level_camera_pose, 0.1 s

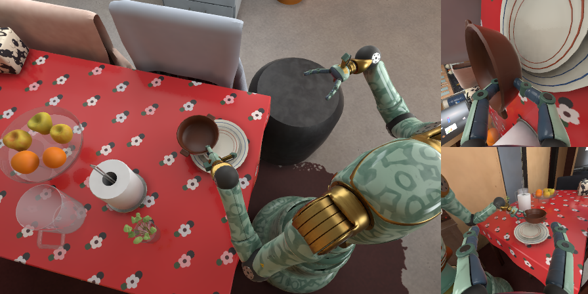R 260 695 474, -87 7 -48, -48 9 88, 83, tips 0 -50 96, 0 49 97. L -51 874 346, -33 65 69, 20 76 -62, 1, tips 0 3 94, 0 -9 96. Camera 959, -1 92 38, 100 1 0
R565674368413507452452509588083t500500500i500500500 L487718336467565569520576438001t500500500i500500500

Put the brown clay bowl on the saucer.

R565674369413507452452508588083 L498720334476564573513577437000t500477483i500536459
